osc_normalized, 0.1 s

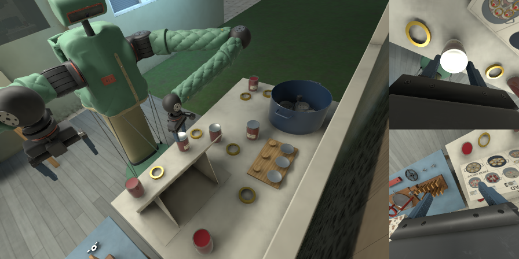R 655 -345 1205, 0 0 -100, 0 100 0, 110. L 529 78 891, 0 0 -100, 40 -92 0, 62. Base. Camera 1180 -261 1621, -60 40 -70, 66 74 -14

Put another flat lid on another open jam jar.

[0.000, 0.000, 0.000, 0.000, 0.000, 0.000, -1.00, 0.000, 0.000, 0.000, 0.000, 0.000, 0.000, -0.45, 0.000, 0.000, 0.000]
